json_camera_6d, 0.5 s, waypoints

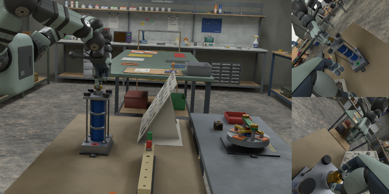R -182 -43 1341, -4 98 20, 16 -20 97, 11, tips 11 23 104, 13 55 105, 5 37 60, -8 34 53. L -192 -86 1556, -4 98 21, -21 -22 95, 52, tips 12 -7 105, 20 -71 105, 5 -71 105, -9 -34 55. Base. Camera 502, 4 -98 -21
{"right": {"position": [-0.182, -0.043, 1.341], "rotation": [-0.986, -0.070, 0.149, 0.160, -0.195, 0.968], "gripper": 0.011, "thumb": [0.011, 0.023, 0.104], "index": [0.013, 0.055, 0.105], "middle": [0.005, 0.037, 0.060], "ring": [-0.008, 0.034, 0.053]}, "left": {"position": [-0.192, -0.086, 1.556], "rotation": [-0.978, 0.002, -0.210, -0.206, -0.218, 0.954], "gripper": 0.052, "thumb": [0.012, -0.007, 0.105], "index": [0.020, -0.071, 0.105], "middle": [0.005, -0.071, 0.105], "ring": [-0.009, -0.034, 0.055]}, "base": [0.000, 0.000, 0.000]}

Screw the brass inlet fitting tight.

{"right": {"position": [-0.183, -0.044, 1.340], "rotation": [-0.385, -0.201, 0.901, 0.922, -0.035, 0.386], "gripper": 0.000, "thumb": [0.017, 0.057, 0.088], "index": [0.019, 0.023, 0.088], "middle": [0.005, 0.037, 0.055], "ring": [-0.008, 0.034, 0.051]}, "left": {"position": [-0.192, -0.086, 1.557], "rotation": [-0.978, 0.002, -0.210, -0.206, -0.218, 0.954], "gripper": 0.052, "thumb": [0.013, -0.007, 0.105], "index": [0.020, -0.072, 0.105], "middle": [0.005, -0.072, 0.105], "ring": [-0.009, -0.034, 0.055]}, "base": [0.000, 0.000, 0.000]}
